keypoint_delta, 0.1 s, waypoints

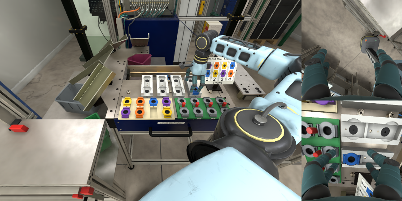R 218 432 501, 0 100 -1, -7 1 100, 71, tips 19 -43 131, 19 43 131, -19 44 131, -19 -44 131. L -530 56 -183, 0 100 0, 74 0 67, 112, tips 19 66 131, 19 -66 131, -19 -66 131, -19 66 131. Base. Head -42 48. Camera 504, 0 75 67, 100 0 0

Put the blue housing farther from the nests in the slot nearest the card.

R499506499494501505506501496t500500500i500500500m500500500r500500500 L500500499501500500501500500 B500500500 E504498
